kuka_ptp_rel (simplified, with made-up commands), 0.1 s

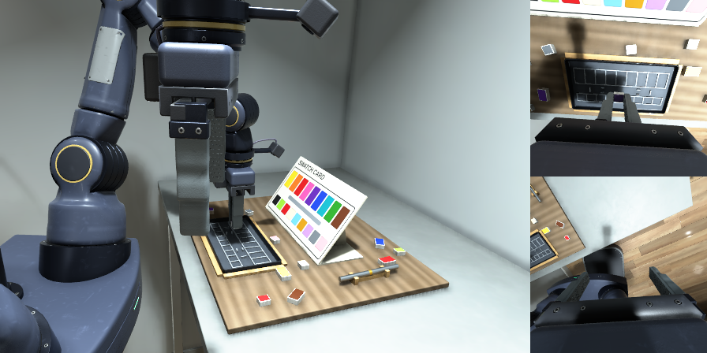R joints -37 -2 -14 97 -19 93 23, 340 -200 288, 0 0 -100, 0 -100 0, 110. L joints -6 10 -2 125 -27 49 40, 340 221 68, 0 1 -100, 31 -95 -1, 18. Torso joints 430. Base. Camera 385 -518 406, 2 95 -31, 100 -1 4

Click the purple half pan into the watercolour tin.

L: PTP_REL {A1 -1.47, A2 1.22, A3 0.71, A4 0.32, A5 -0.32, A6 -0.66, A7 2.78}
L: GRIP(0.3)
